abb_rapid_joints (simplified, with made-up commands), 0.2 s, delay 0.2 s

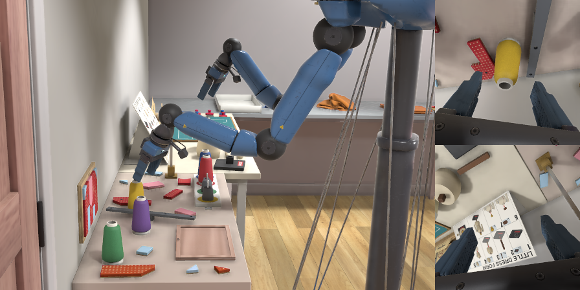R joints 10 32 106 3 -110 -4, 642 -300 324, 48 -3 -88, 7 100 0, 94. L joints 7 21 89 6 -84 -13, 647 265 137, 43 -5 -90, 11 99 0, 72. Torso joints 732. Base. Camera -121 1815 646, 31 -92 -23, -95 -32 2
T_ROB_R: MoveAbsJ [9.6,31.9,106.4,2.7,-109.9,-3.8], v10, fine, tool0;
T_ROB_R: g_MoveTo 94.0;
T_ROB_L: MoveAbsJ [7.3,20.7,88.5,5.8,-84.3,-12.6], v10, fine, tool0;
T_ROB_L: g_MoveTo 71.9;
Set_torso [731.6];
Set_base [0.0,0.0,0.0];

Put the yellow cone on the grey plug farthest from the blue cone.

T_ROB_R: MoveAbsJ [9.6,32.0,106.3,2.7,-109.9,-3.8], v10, fine, tool0;
T_ROB_L: MoveAbsJ [6.6,22.3,79.8,5.6,-77.1,-12.8], v200, fine, tool0;
Set_base [0.0,0.1,0.0];
